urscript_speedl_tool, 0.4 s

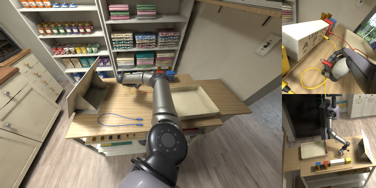R -41 574 582, -2 93 37, 100 0 4, 3, tips 15 27 91, 16 48 91, 6 38 53, -9 36 47. Base. Head -58 49. Camera 1472, 0 75 66, 100 0 0

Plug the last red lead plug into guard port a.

speedl(in_tool([0.031, -0.001, 0.021, 0.01, 0.07, -0.02]), a=5)
rq_move(255)
set_thumb([0.000, 0.000, 0.000])
set_index([0.000, 0.000, 0.000])
set_middle([0.000, 0.000, 0.000])
set_ring([0.000, 0.000, 0.000])
set_base([0.000, 0.000, 0.000])
set_head([0.00, 0.00])
